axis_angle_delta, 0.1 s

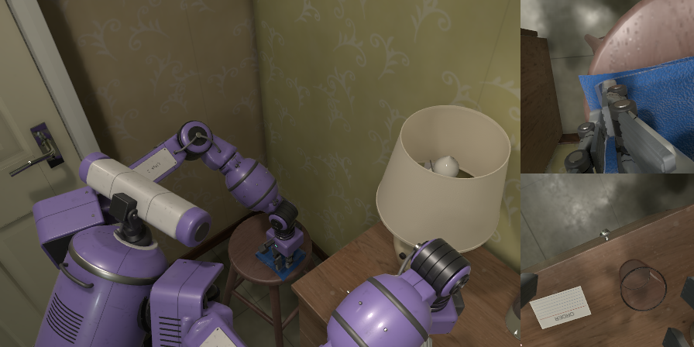R 333 -590 1004, -3 4 -100, 77 63 0, 128. L 586 -101 499, 0 0 -100, 13 99 0, 6. Camera -132 -687 1947, 50 46 -74, 62 -78 -7

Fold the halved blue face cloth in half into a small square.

right position: 0.0 0.0 0.0; gripper: 12.8
left position: -0.4 -0.6 -0.6; rotation: 0.00 0.00 -1.00 0.5; gripper: 2.2
